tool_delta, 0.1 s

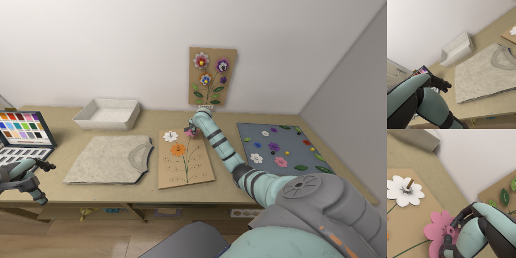R 16 540 527, 0 100 0, -30 0 95, 7, tips 14 25 90, 15 52 92, 6 38 54. L -367 354 141, 0 100 0, 50 0 -87, 81, tips 13 10 103, 18 -89 104, 3 -90 105. Base. Head -30 40. Camera 607, 3 70 71, 100 -5 0

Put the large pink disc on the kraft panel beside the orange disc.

R499500502500500497493t500504498i500496499m500500500 L500500500 B500500500
